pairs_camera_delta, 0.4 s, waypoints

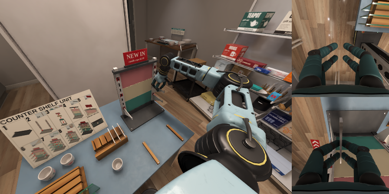R 81 -65 697, -18 62 77, -80 37 -48, 0, tips 19 -6 130, 19 7 131, -19 7 131, -19 -6 130. L -481 493 37, 0 77 64, 76 -42 49, 12, tips 19 15 131, 19 -14 131, -19 -14 131, -19 14 131. Base. Head -40 40. Camera 1385, 0 -77 -64

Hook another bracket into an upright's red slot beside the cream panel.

R: position x=+28 y=-16 z=+23 rotation rx=+0.8 ry=+1.2 rz=-0.7 grip=+1 thumb thumb_x=+0 thumb_y=+20 thumb_z=-11 index index_x=+0 index_y=-31 index_z=-22 middle middle_x=+0 middle_y=-32 middle_z=-22 ring ring_x=+0 ring_y=+29 ring_z=-21 | L: position x=-1 y=+1 z=+0 rotation rx=-0.1 ry=+0.5 rz=+0.1 grip=+1 thumb thumb_x=+0 thumb_y=+0 thumb_z=+0 index index_x=+0 index_y=+0 index_z=+0 middle middle_x=+0 middle_y=+0 middle_z=+0 ring ring_x=+0 ring_y=+0 ring_z=+0 | base forward=+0 left=+0 turn_left=+0.0
